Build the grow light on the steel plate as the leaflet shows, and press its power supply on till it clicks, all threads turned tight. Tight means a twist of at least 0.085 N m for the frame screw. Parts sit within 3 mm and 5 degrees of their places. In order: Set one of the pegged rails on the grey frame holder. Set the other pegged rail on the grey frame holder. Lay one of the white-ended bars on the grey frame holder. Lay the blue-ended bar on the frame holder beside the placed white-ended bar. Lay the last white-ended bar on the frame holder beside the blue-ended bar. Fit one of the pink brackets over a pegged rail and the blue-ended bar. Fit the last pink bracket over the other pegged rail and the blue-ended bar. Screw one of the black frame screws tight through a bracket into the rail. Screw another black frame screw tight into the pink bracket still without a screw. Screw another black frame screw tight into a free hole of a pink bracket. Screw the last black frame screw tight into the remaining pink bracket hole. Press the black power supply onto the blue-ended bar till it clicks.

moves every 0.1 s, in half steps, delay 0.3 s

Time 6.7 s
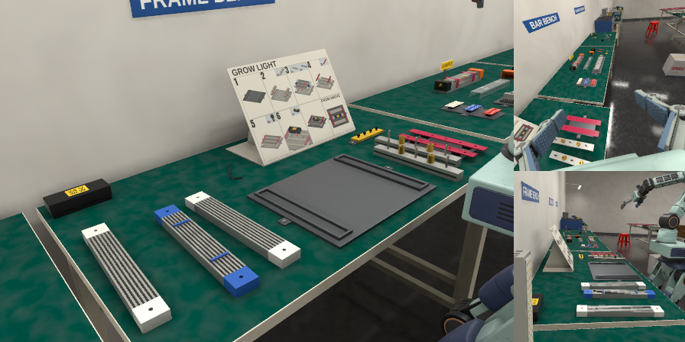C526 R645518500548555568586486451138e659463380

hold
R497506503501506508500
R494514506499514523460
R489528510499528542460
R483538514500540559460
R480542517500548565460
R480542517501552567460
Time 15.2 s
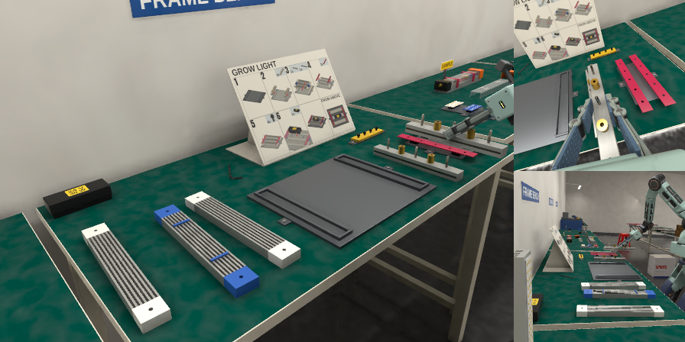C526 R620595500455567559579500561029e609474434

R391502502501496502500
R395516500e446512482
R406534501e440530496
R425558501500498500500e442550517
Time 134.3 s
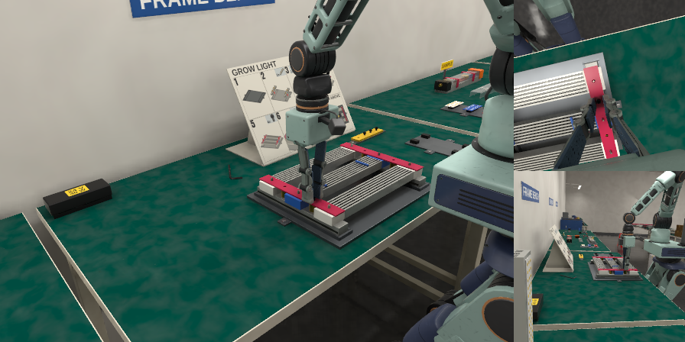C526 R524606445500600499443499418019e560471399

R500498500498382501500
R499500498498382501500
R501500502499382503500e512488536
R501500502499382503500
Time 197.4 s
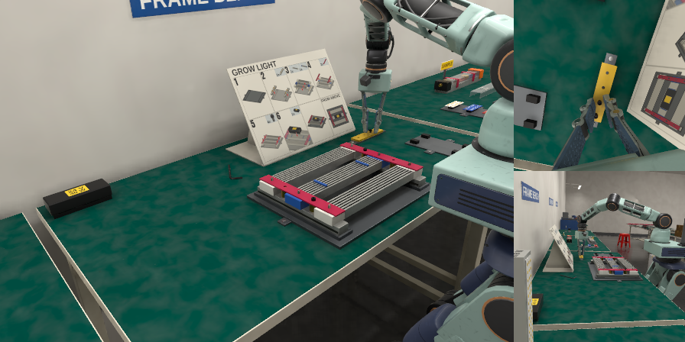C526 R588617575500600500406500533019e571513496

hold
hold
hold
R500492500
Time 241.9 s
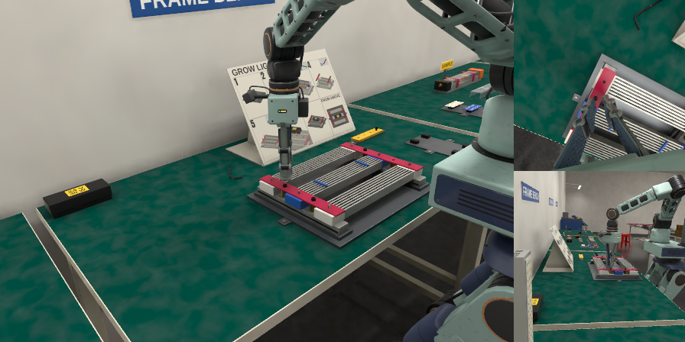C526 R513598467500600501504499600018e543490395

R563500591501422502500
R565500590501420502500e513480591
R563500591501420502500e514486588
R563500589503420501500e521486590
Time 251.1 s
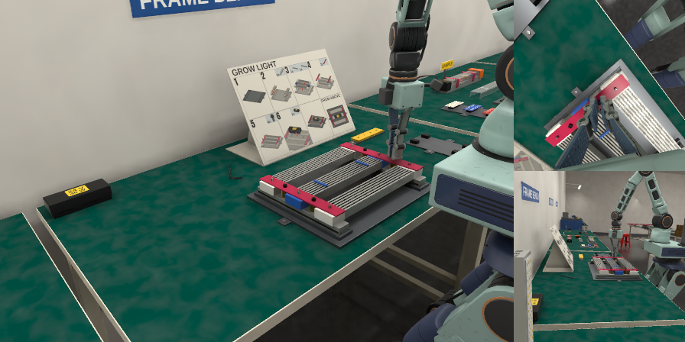C526 R583605494500600500502500400008e583460449

R494502506501620497500
R494504506502620499500e456518487
R496504506502622499500e451522484
R496504508501620497500
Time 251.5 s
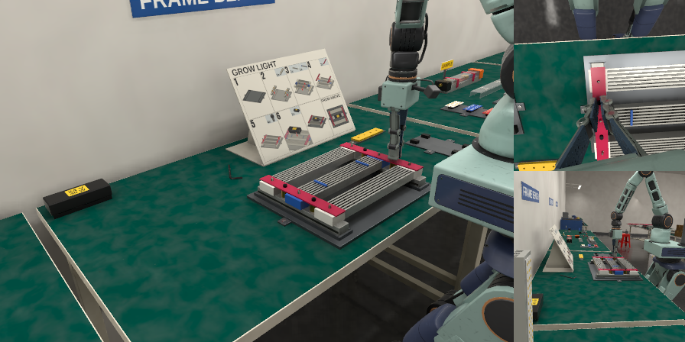C526 R583605494501600499423500436008e574462446

R496504508499620498500
R496504508501620497500e448532483
R496504508501618497500
R498504507501618497500e446538484
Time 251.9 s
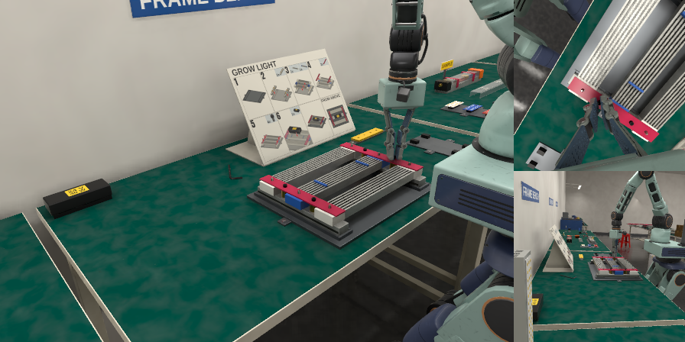C526 R583605493500600499405500532008e565467443

R498504507501620497500
R498504507501622497500
R500504506501620497500e453544486
R500504506499620498500
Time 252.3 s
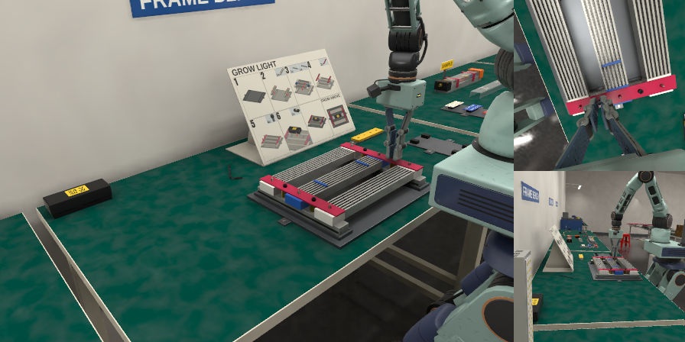C526 R583605494500600499455500589008e554474438

R500504506499620496500e456546487
R499506504499620498500
R499506504501620497500e464544486
R499506504499620498500
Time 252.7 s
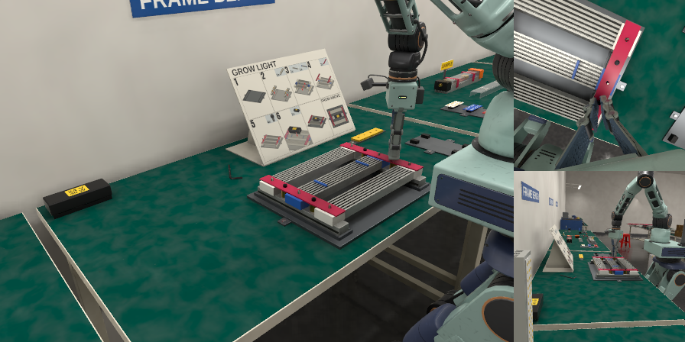C526 R583605494500600499542501591008e545482435

R497506505499620496500e467546490
R497506503499612498500
R497506503501572497500
R497506503500526500500
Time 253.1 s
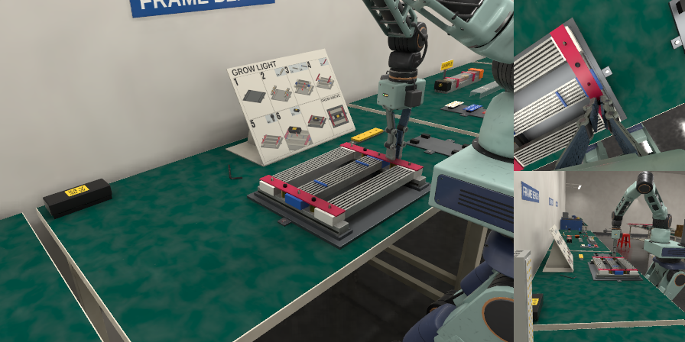C526 R583605494499600500597501524008e539490433

hold
hold
R497506503500500500510
hold
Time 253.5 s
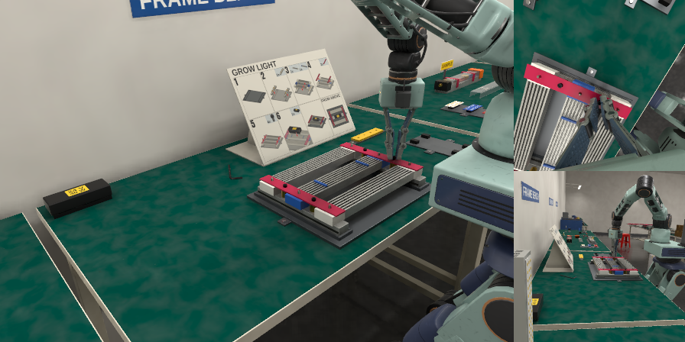C526 R583605494500600500598500482008e537493433

R497506503
hold
R499504503502474499500e500500500
R499502503503426501500
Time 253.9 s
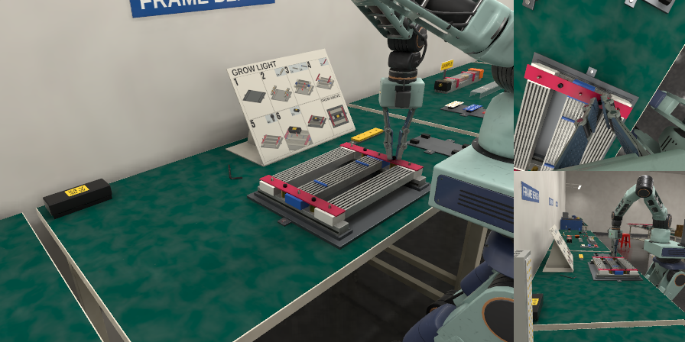C526 R583605494500600500598500482016e537493433

R499502503503392501500
R500500500501382502500e524466509
R499500498501380502500
R498500501501380502500
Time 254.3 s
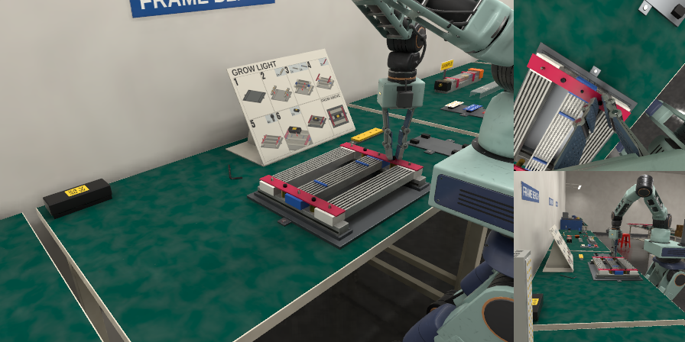C526 R583605494500600500598500518017e540489433

R500500500501380502500e535462510
R500498500503380501500
R500498500503382501500
R500500500501382502500e538464515
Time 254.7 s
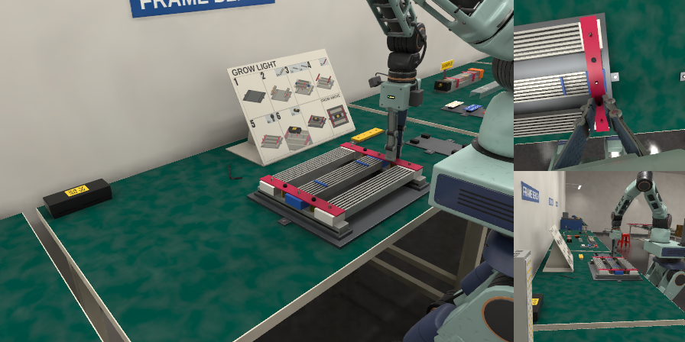C526 R583606494500600500536500593018e547481436

R500500500500382500500
R499500498500380500500
R499500498501382502500
R500500500501380502500e546470519
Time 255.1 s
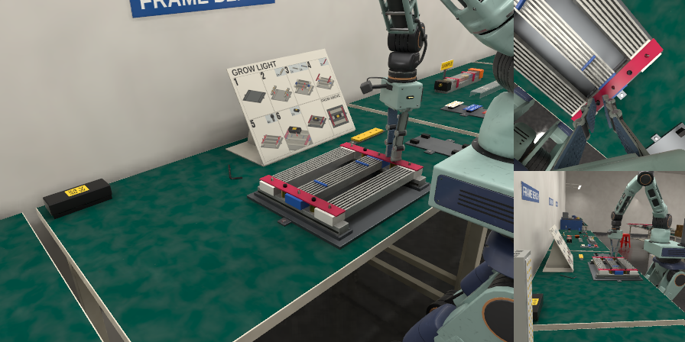C526 R583606494500600500460500592018e556473439

R500498500501382502500
R500498500501382502500
R502500499501382502500
R500500500500382500500e537484515
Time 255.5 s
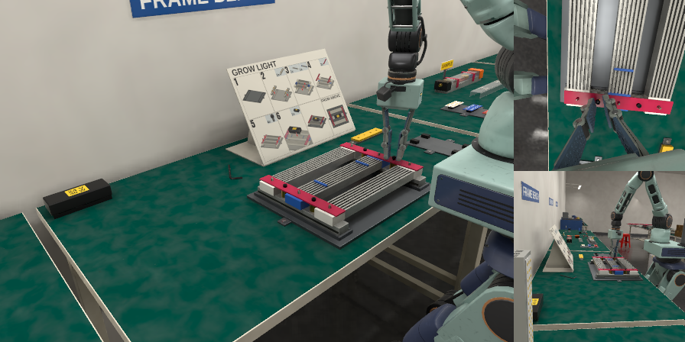C526 R583606494500600500403500526018e566466443

R500500500500380500500
R500500500501382502500
R500500500501384502500
R500500500501382502500e531492511
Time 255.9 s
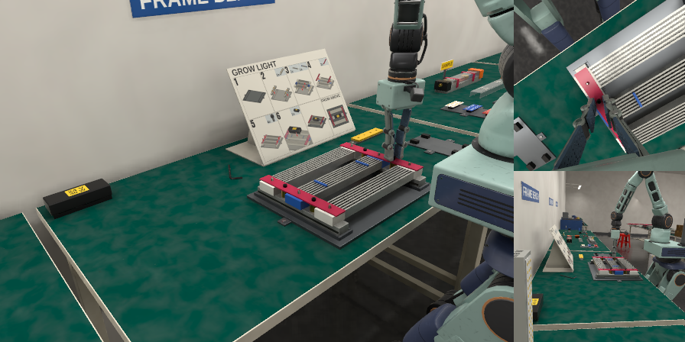C526 R583605494501600500427500432018e576462447

R500500500501380502500
R502500499500382500500
R502498499500384500500
R500500500501382502500
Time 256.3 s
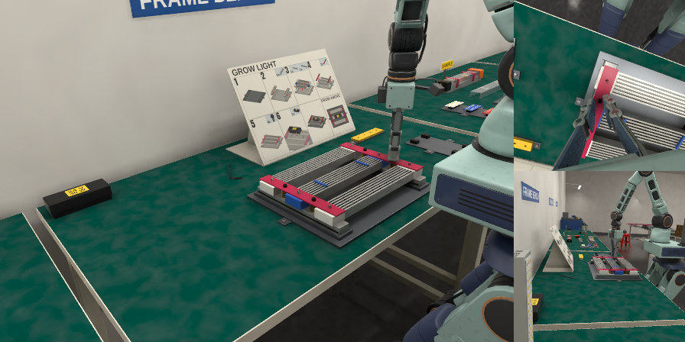C526 R582606494500600500497500400018e584460450

R500500500501382502500
R500502500499382503500
R500504500498408501500
R501504502500456500500
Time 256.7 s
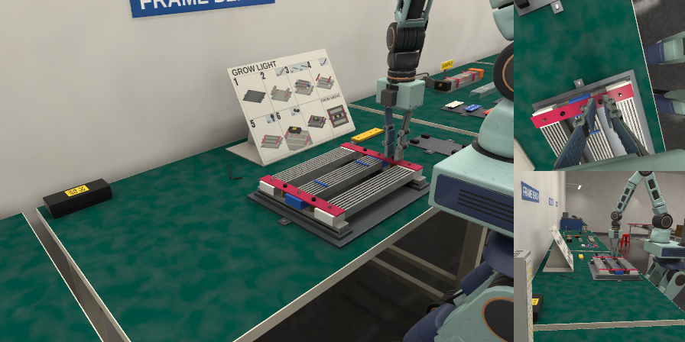C526 R583606494500600500576500435018e591458453

R500500500500490500482
R501500497500500500500
R500500500
hold
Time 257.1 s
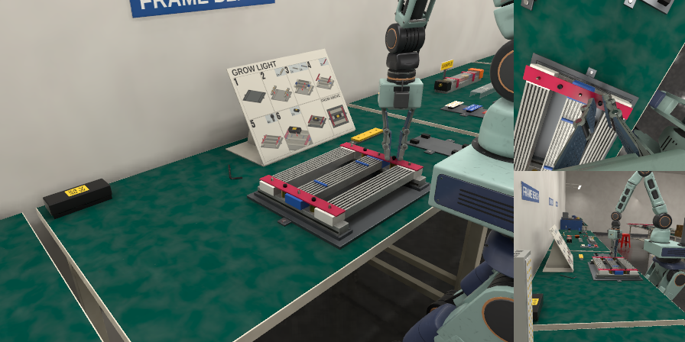C526 R583606494500600500598500482017e593458455

hold
hold
R498500501500528500500
R498500501500576500500
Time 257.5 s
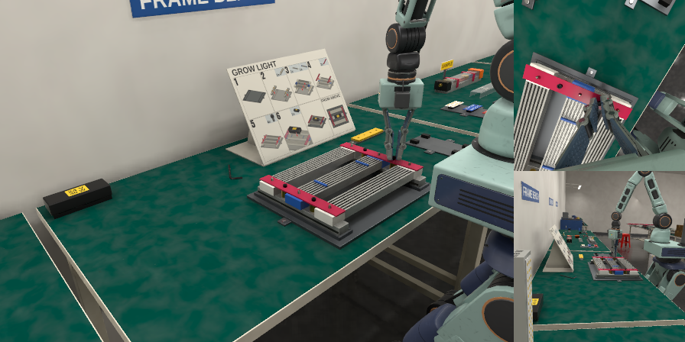C526 R583606494500600500598500482008e593458455

R498500501500608500500e471502488
R496500499499618498500
R496500499501620497500
R494500502501620497500
